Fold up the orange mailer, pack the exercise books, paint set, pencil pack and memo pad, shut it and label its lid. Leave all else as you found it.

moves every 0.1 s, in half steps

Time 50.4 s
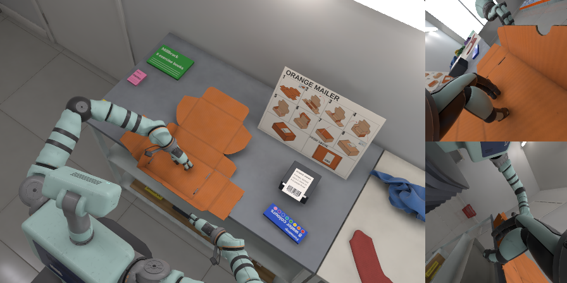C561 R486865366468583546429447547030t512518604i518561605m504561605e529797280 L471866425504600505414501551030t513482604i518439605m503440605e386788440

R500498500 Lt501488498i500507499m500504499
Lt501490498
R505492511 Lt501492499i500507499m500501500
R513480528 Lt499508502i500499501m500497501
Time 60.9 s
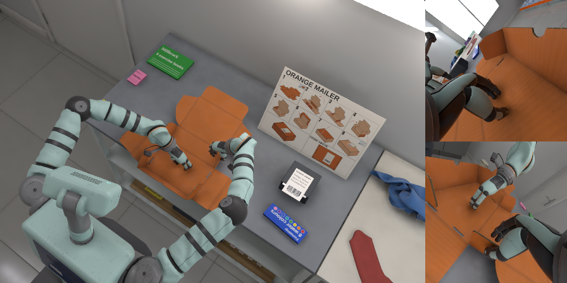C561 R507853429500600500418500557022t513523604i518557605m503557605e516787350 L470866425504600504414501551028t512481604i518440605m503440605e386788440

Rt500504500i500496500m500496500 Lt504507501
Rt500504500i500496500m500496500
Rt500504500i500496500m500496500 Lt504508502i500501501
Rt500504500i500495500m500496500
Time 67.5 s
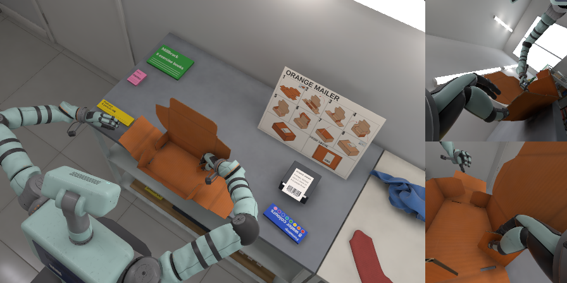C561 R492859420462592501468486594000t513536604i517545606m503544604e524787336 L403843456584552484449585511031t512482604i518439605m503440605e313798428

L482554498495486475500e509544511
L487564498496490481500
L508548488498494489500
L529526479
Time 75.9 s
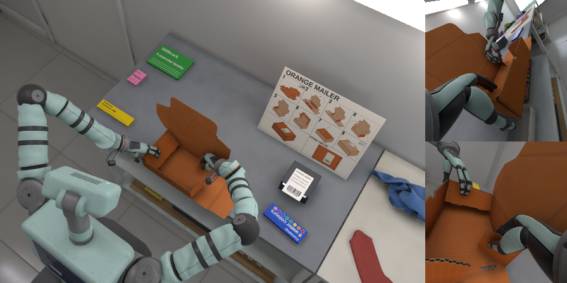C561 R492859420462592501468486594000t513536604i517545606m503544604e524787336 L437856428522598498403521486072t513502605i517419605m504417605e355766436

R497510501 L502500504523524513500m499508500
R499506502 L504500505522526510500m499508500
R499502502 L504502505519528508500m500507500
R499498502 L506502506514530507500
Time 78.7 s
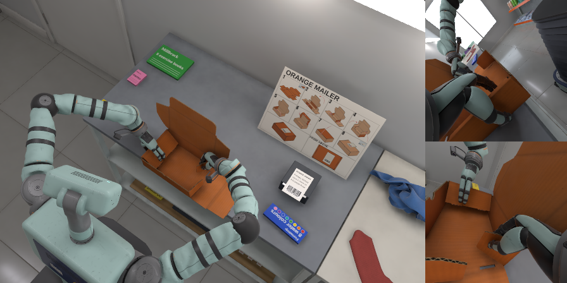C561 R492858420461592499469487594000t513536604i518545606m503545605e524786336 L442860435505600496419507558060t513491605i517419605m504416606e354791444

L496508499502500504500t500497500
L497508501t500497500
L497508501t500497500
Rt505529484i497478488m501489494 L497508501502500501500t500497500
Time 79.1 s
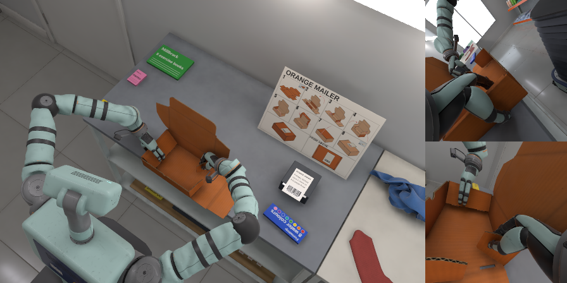C561 R492858420461592500469487594000t513536604i518545606m503545605e524786336 L441862436504600497419505558057t513488605i517419605m504416606e355791445

L497508501
L496508499501500503500t500498500
L496506499t500498500
L497502501502500501500t500498500
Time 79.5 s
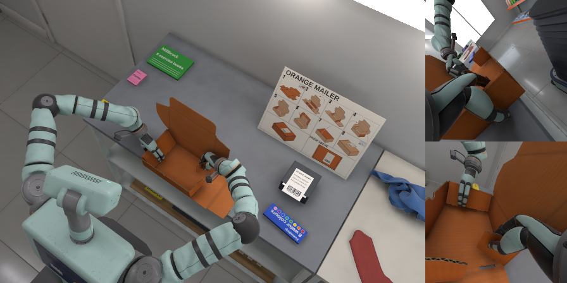C561 R492858420461592500469487594000t513536604i518545606m503545605e524786336 L440863436503600497419504558055t513485605i517419605m504416606e355792445

L496498502t500498500
R499500497500498500500 L494498501t500498500
R502498494501488491500 L494498501t500498500
R504498491503478481500 L494498501t500498500
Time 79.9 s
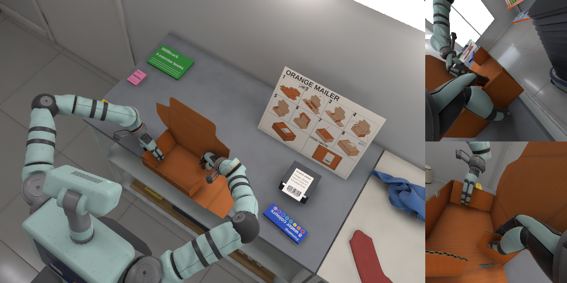C561 R492858420465594498462488592000t513536604i518545606m503545605e524785336 L440863436503600497419504558054t513483605i517418605m504416606e354792445

R504498491506476477500 L494498501t500498500
R505498489507474476500 L496498502t500498500
R505498489507474476500 L496498502t500498500m500499500
R505498489506474477500 Lt500498500
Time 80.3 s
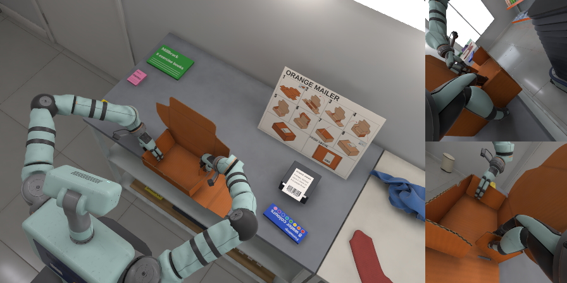C561 R494858418483599498443492582000t512536604i518545606m503546605e522781337 L439863437503600497419504558052t513481605i517418605m504415606e354792445

R505498489508474477500m502487493 L496496499t500498500
R506498487510474478500 Lt500498500
R508498488512474479500 L498496499t500498500
R507500490512474479500t507529483i498480489m504486491 L498496499t499497500
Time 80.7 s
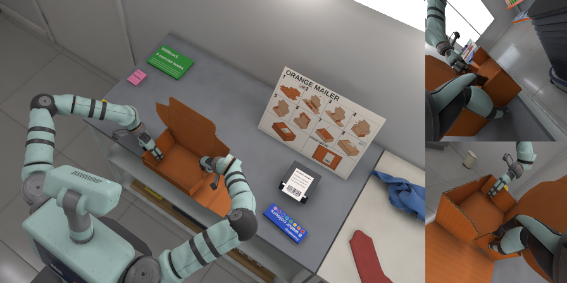C561 R496858416499600505427496568000t512535604i518544605m500546606e522779336 L439863437503600498419504558050t513479605i517417605m504415606e353792445

R507500490512474479500 L497496501
R507498490512476479500 L497496501t500498500
R504498493508484488500 L498496499t500497500
Ri499482490
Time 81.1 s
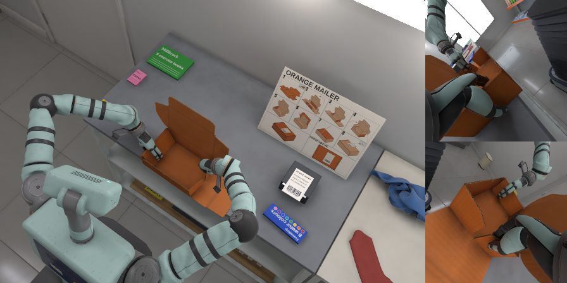C561 R497858414509599512417500556000t512535604i517543605m504546606e522778335 L438863438503600497419504558047t513476605i517417605m504415606e353792444

R499498497501500498500 Lt500497500
hold
R498498499
Lt500497500
Ri499483491
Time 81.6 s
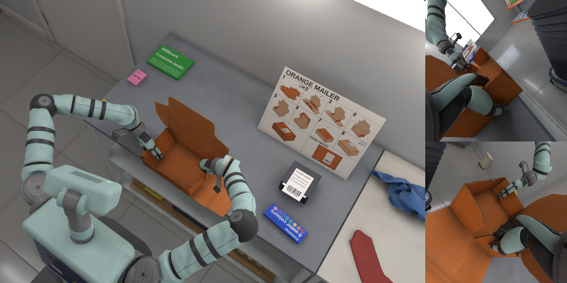C561 R497858414509599512417501556000t512535604i517543605m504546606e522778335 L438863437503600497419504558045t513473605i517417605m504415606e353792444

Lt500497500
Lt500497500
Lt500497500
Lt500497500
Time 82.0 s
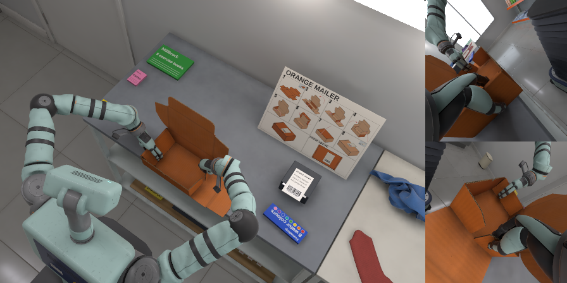C561 R497858415509599512418501557000t512535604i518543605m504546606e522778335 L439863437503600497419504558041t513470605i517418605m504415606e353792444

Lt500496500
L498494499t500497498i500506501m500501500
L498492499t501485493i500515501m500506500
L499490497t503475487i500523501m500510500
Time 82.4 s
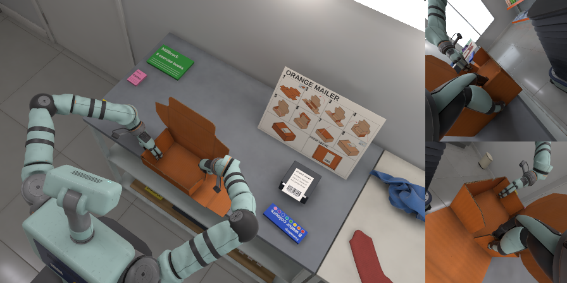C561 R497858415509599512418501557000t512535604i518543605m504545605e522778335 L438862438503600497419504558031t513465603i517423605m504418606e353791444

L499488497t504473485i500523500m500511500
Lt503479489i500519499m500508500
Li500521498m500505500
Rt507530483i498482491 Lt502481490
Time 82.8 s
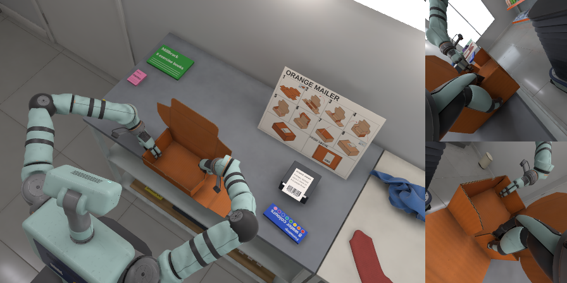C561 R497858415509599512418501557000t513535604i518544605m504545605e522778335 L438861438503600497419504558021t514459601i518426606m504425606e353791444

Lt502480489i499521497m500505499
Li499521497m500505499
hold
Lt503479488i500521497m500505499
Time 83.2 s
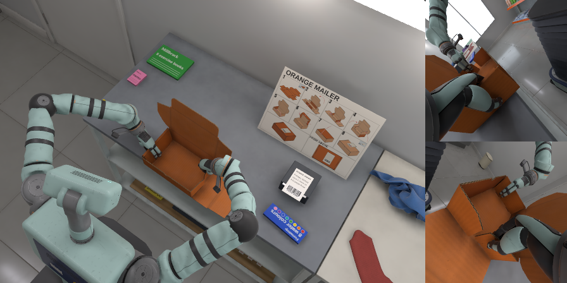C561 R497858415509599512418501557000t514535604i517544605m504544605e522778335 L438861438503600497419504558018t514458601i517428605m504427605e353791444

hold
L498496496t502480490i500521497m500505500
L499494494
Li499521496m500505499
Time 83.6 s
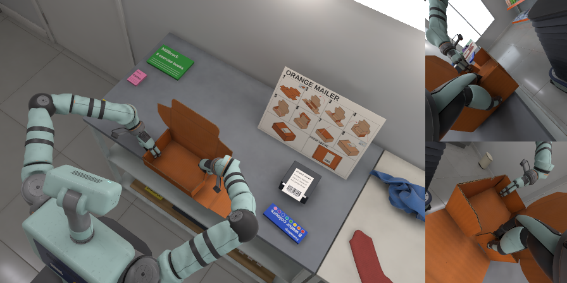C561 R497858415509599512418501557000t514535604i517544605m504544605e522778335 L438861437503600497419504558013t514455601i518431605m504430605e352791444

Lt502480490i499521496m500506499
hold
Lt502478489i500520495m500505499
Lt503477488i500520495m500504499
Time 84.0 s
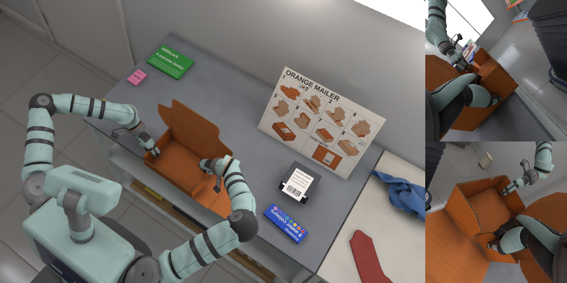C561 R497858415509599512418501557000t514535604i517544605m504544604e522778335 L438861437502600498419503558006t513454602i517436605m504434604e353791444

hold
Rt505531482i499482491 Li500518495m500505499
hold
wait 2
L498494496
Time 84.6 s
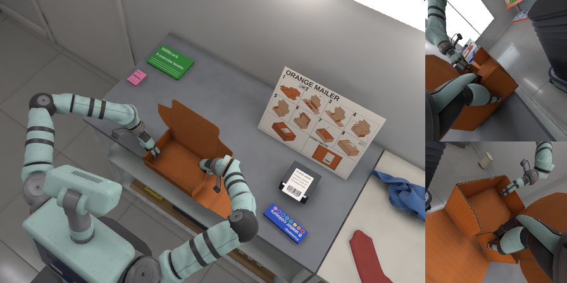C561 R497858414509599512418501557000t514535604i517544605m504544604e522778335 L438861437502600498419503558004t513454603i518438604m504436604e353790444

L499492497
L498492499
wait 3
Lt501488495i499509499m500501500
Lt500501500i500501500m500501500
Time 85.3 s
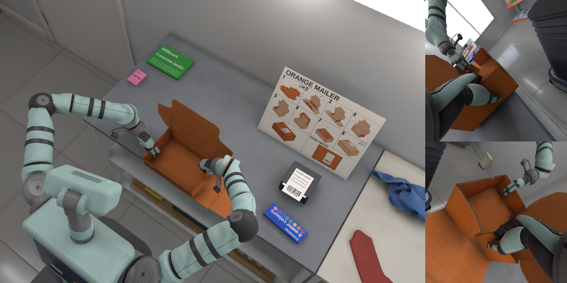C561 R497858415509599512418501557000t514535604i517544605m504544604e522778335 L438860437502600498419503558005t513454603i518438605m504437604e353790444

Li500499500m500499500
Lt500501500i500498500m500498500
Rt505531482i499483492m501487491 Lt500501500i500498500m500497500
Lt500502499i500498500m500497500
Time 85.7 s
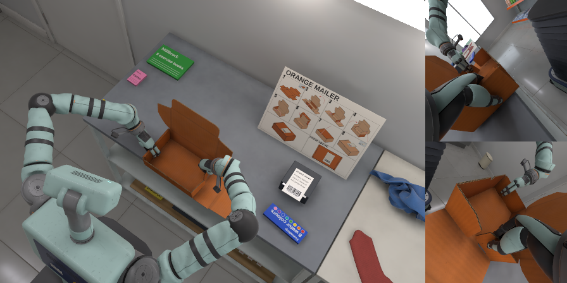C561 R497858415509599512418501557000t514535604i517544605m503544604e522778335 L438860437502600498419503558010t513457603i518435605m504434604e352790444

Lt500511499i500492500m500492500
Lt500518500i500493500m500494501
Lt499522501i500497500m500497501
Li500501501m500501501
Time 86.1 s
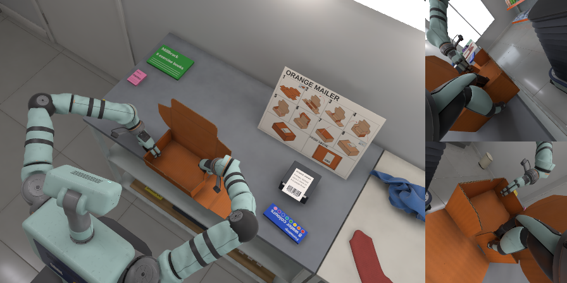C561 R497858415509599512418501557000t514535604i517545605m503544604e522778335 L438860437503600498419504558031t513472603i518429605m504428605e352790444

Lt500510501i500503500m500503500
Li500504500m500504500
Rt504530483 L507486497499500497500i500505500m500504500
L519466496498500496500i500505500m500505500
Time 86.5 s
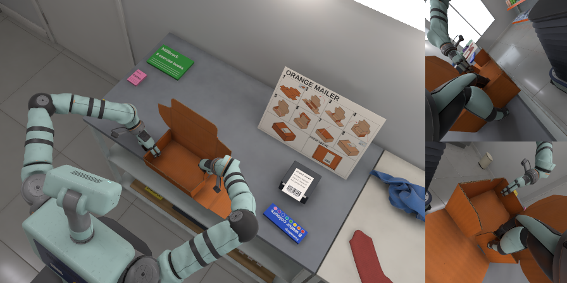C561 R497858415509599512418501557000t513535604i517545605m503544604e522778335 L439859437504600497419505558037t513482604i518433605m504432605e352790444

L523452498496500495500i500505500m500505500
L517446507496500495500i500504500m500505500e502506501
L504452522494500491500i500503500m500504500e491526503
L490470537486500481500i500502500e476542503
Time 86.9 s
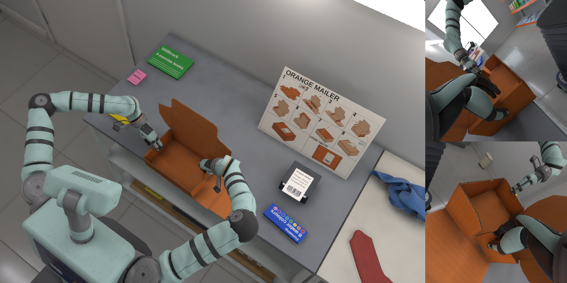C561 R497858414509599512418501557000t513535604i517545605m503544604e522778335 L443849439508599494419510558031t513482604i518438605m504438605e352791444

L485486536486500481500e473542501
L490494518
L498498503499500497500
hold
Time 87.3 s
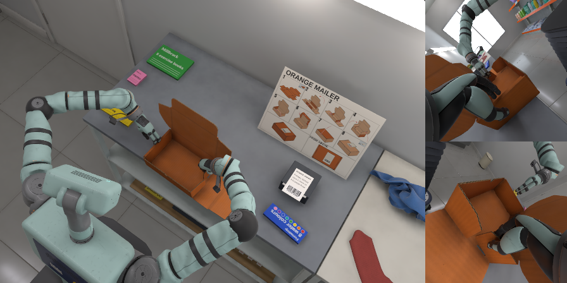C561 R497858415509599512418501557000t513535604i517545606m503543604e522778335 L441847444517598487421521557030t513482604i518439605m504439605e348796444

hold
hold
L503500499
L506502502500502500500
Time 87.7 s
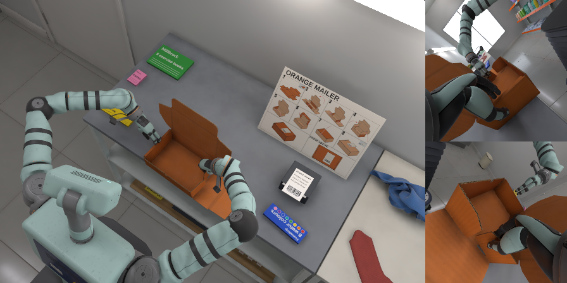C561 R497858415509599512418501557000t513535604i517545606m503543604e522778335 L441847444517598488421521557030t513482604i518439605m504439605e348797444

L504506501500504500500e512522503
L501510498e503528502
L499512497e503522502
L497516498e502520501
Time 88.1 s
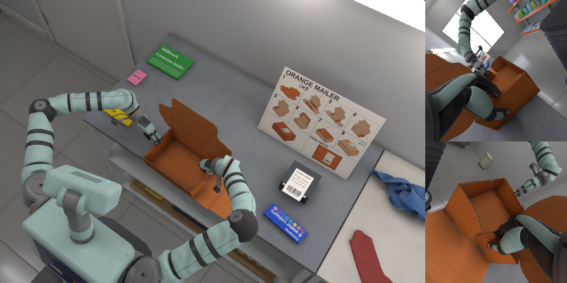C561 R497858414509599512418501557000t513535604i517545606m503544604e522778335 L442849445517598487422522558030t513482604i518439605m504439604e349800445

R499502497 L498524499e504524501
R498504496 L498530499m500501502e506526502
hold
R500500500 Lm500501504
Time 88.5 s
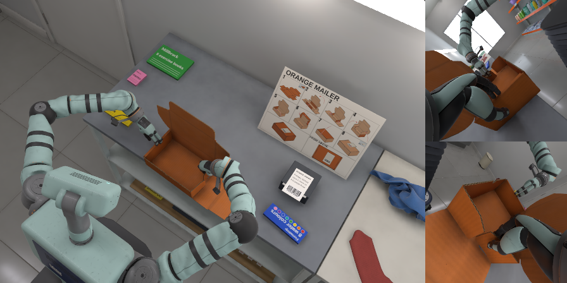C561 R497859414509599512418501557000t513535604i517545606m503544604e522779335 L442850444519597487422523558030t513482604i518439605m503439603e349803445

Rt503530483m502486491 L497526501
Lm500501505
Li500500501
Lm500501505
Lm500501505
Lm500501505
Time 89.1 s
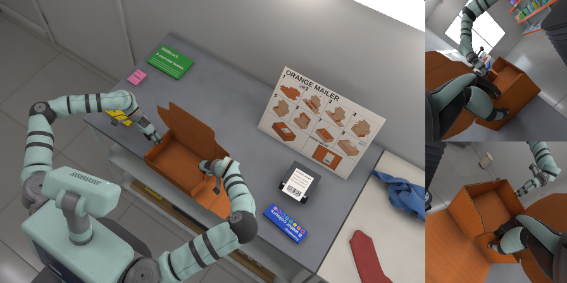C561 R497859414509599512418501557000t513535604i517545606m503544604e522779335 L442850444520597487422524558030t513482604i518440606m504439604e349804445

R498498503
R499498504 Lm500500505
hold
hold
L509494494503498509500e513500502
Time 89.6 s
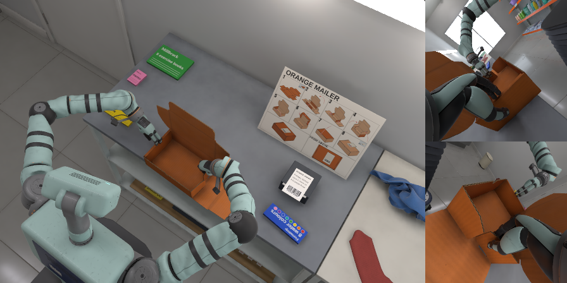C561 R497859414509599512418501557000t513535604i517545606m503544604e522779336 L442849444520597487422524558030t513482604i518440606m504440605e349804445

L524466485507496514500i500499499e527482503
L555466469513494516500i500500499
L576482452518490517500m500500497
L583500445519490515500
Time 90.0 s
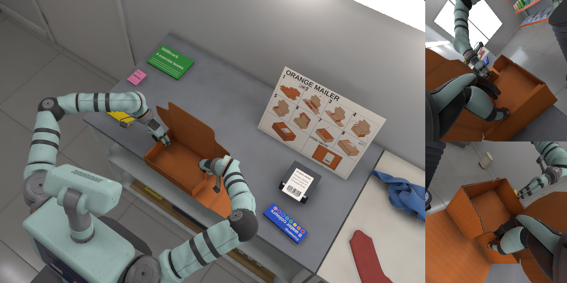C561 R497859415509599512418501557000t513535604i517545606m503544604e522778335 L453845439509599496417510556030t513482604i518440605m503440608e359798446

L581514448517492514500
L570536453512494508500e586498490
L557558459m500500499e567520490
L536576471e549542492
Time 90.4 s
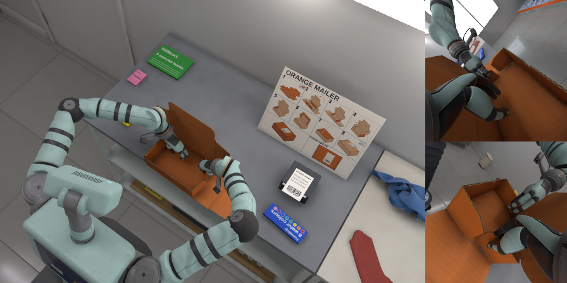C561 R497859414509599512418501557000t513535604i517545606m503544604e522778335 L469853429502600504415500552030t513482604i518440605m504440606e377798444

L518582481e531552494
L507560490e517540497
L499530497
L497516498
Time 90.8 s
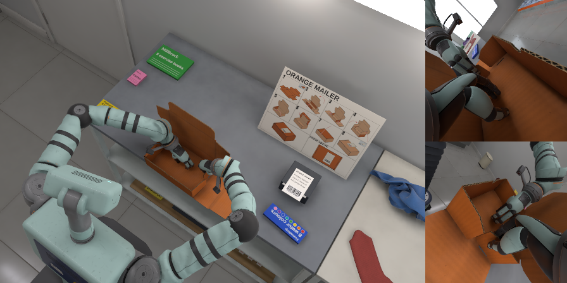C561 R497859414509599512418501557000t513535604i517545606m503543604e522778335 L472866427503600504415500553030t513482604i518440605m504440605e381804443

L497518498
hold
L497518501i500499501
Lt501497500i500500501
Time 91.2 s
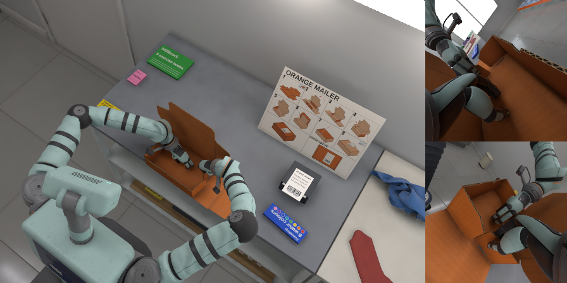C561 R497859414509599512418501557000t513535604i517545606m503543604e522778335 L472866427503600504415500552030t512483604i517441605m504440605e381805443

Lt501493499i500502500m500502500
Rt502524488i499487494m501490493 Lt501489498i500504499m500503499
Rt500508497i500495498m500496498 Lt501490498
Rt500499500i501500500m500501500 Lt501491499i500504500
Rt500499500i501501500m500501500 L497518501t501493499i500504500
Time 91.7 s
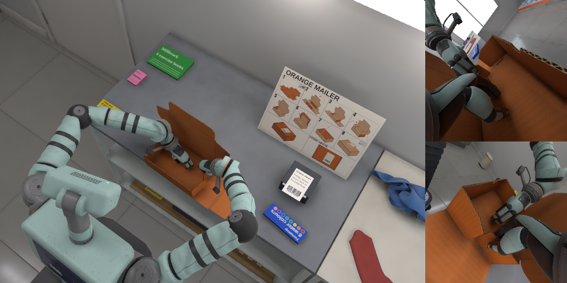C561 R497859414509599512418501557000t512534604i517546606m503544604e522779335 L472866427503600504415500552027t512481604i517441604m504442604e381805443

Rt500499500i500502500m500502500 Li500503500m500499500
Rt500499500i500503500m500502500 Lt501495500m500499501
Rt500495500i500506500m500506500 Lt501496500i500502500
Rt501488500i500510500m500511501 Lt501497500i500501500
